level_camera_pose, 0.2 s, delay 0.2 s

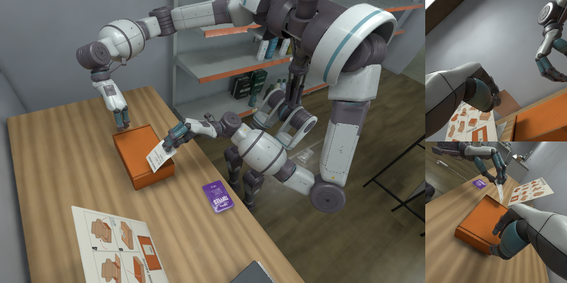R -276 648 661, -1 100 1, 55 2 -83, 27, tips 21 34 153, 30 81 155, 6 82 154. L -66 605 521, -71 50 -49, 40 86 31, 0, tips 22 -51 152, 29 -67 153, 6 -68 154. Base. Camera 1562, 10 73 68, 99 -14 0
R431662415499600501555502417027t500500500i500500500m500500500 L483651380429550451540586531000t500500500i500500500m500500500 B500500500

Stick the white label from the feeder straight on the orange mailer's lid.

R431662415499600501555501417027i500501500m500500501 L465652397428550452540586530000t501494498i500504498m500502499
